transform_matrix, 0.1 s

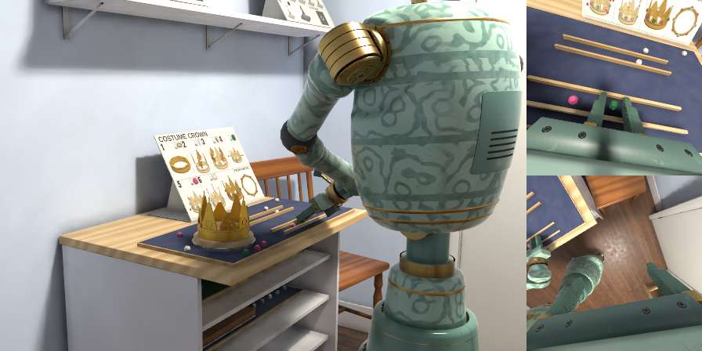R 351 -448 370, 0 0 -100, 0 -100 0, 110. L 464 -62 32, 77 20 -60, 25 -97 0, 28. Base. Camera -686 1143 438, 73 -66 -17, -67 -74 0
right matrix: 1.000 0.002 0.000 0.351 0.002 -1.000 -0.001 -0.448 0.000 0.001 -1.000 0.370; gripper: 0.110
left matrix: 0.583 0.254 0.771 0.464 0.154 -0.967 0.203 -0.062 0.798 0.000 -0.603 0.032; gripper: 0.028
base: 0.000 0.000 0.000

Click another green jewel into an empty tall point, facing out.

right matrix: 1.000 0.001 0.000 0.351 0.001 -1.000 -0.001 -0.448 0.000 0.001 -1.000 0.370
left matrix: 0.584 0.254 0.771 0.463 0.154 -0.967 0.202 -0.061 0.797 0.001 -0.604 0.032; gripper: 0.000
base: 0.000 0.000 -0.001
